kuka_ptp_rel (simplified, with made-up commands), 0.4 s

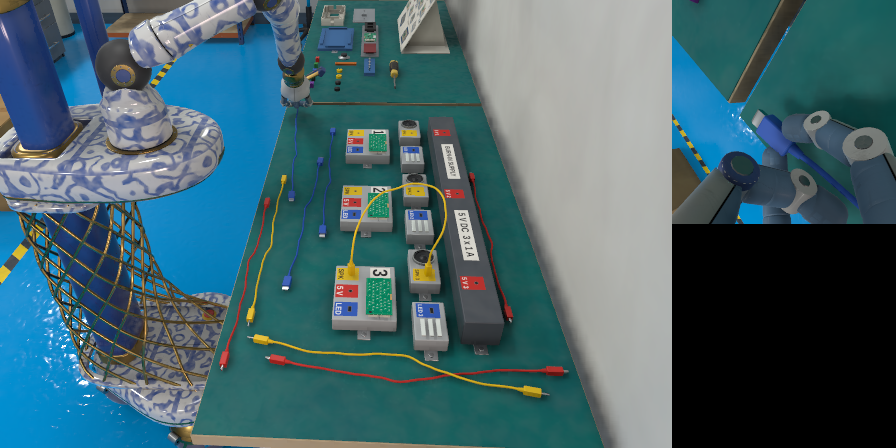R joints -19 63 38 102 -141 -1 -99, 355 497 40, -5 62 -78, 3 -78 -62, 20, tips 0 28 101, 13 0 145, -13 0 145. Torso joints 590. Base. Camera 583 -1094 780, -6 79 -61, 100 6 -2

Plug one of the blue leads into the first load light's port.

PTP_REL {A1 -2.73, A2 -12.88, A3 -7.13, A4 4.22, A5 14.26, A6 -2.92, A7 15.37}
GRIP(5.5)
